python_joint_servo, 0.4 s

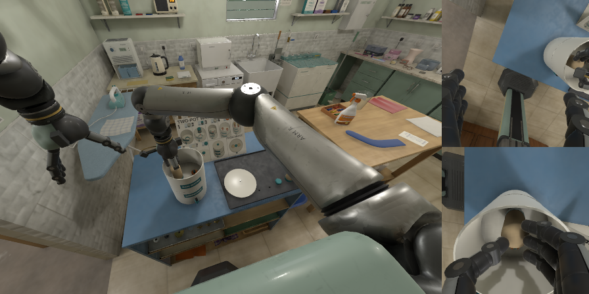R joints 95 -5 -98 64 -85 8 142, 563 69 1103, 1 -1 -100, 96 28 1, 18, tips 0 -17 143, 23 17 145, 0 18 146, -23 16 146. L joints 145 40 -131 111 -75 36 -99, 485 261 1290, 0 1 -100, 35 -94 -1, 126, tips 0 76 145, 23 -74 147, 0 -74 147, -23 -74 147. Torso joints 893. Base. Head -16 46. Camera 133 -20 1620, 67 -19 -72, -27 -96 0
right.servo_j([1.664, -0.089, -1.707, 1.109, -1.484, 0.135, 2.480])
right.gripper.move(0.018)
right.move_thumb(0.000, -0.017, 0.143)
right.move_index(0.023, 0.017, 0.145)
right.move_middle(0.000, 0.018, 0.146)
right.move_ring(-0.023, 0.016, 0.146)
left.servo_j([2.531, 0.692, -2.284, 1.937, -1.315, 0.632, -1.721])
left.gripper.move(0.126)
left.move_thumb(0.000, 0.076, 0.145)
left.move_index(0.023, -0.074, 0.147)
left.move_middle(0.000, -0.074, 0.147)
left.move_ring(-0.023, -0.074, 0.147)
torso.move(0.893)
base.move(0.000, 0.000, 0.000)
head.move(-0.276, 0.803)

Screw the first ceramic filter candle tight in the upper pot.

right.servo_j([1.838, -0.119, -1.973, 1.202, -1.266, 0.388, 2.010])
right.gripper.move(0.025)
right.move_thumb(0.000, -0.022, 0.145)
right.move_index(0.023, 0.021, 0.147)
right.move_middle(0.000, 0.020, 0.146)
right.move_ring(-0.023, 0.020, 0.147)
left.servo_j([2.533, 0.692, -2.284, 1.939, -1.316, 0.633, -1.720])
